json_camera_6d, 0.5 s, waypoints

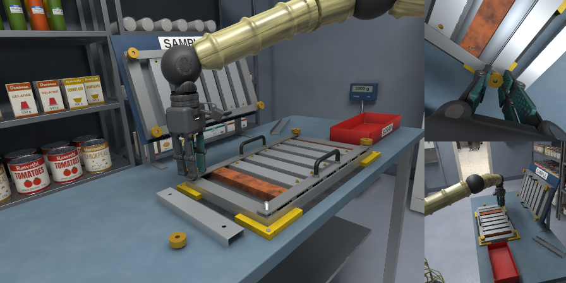R -49 59 632, 7 95 29, -50 28 -82, 25. Base. Camera 295, -8 -95 -29
{"arm": {"position": [-0.049, 0.059, 0.632], "rotation": [0.863, 0.084, -0.499, -0.501, 0.285, -0.817], "gripper": 0.025}, "base": [0.000, 0.000, 0.000]}

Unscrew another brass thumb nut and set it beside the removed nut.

{"arm": {"position": [-0.048, 0.060, 0.631], "rotation": [0.192, 0.268, -0.944, -0.978, 0.131, -0.162], "gripper": 0.040}, "base": [0.000, 0.000, 0.000]}
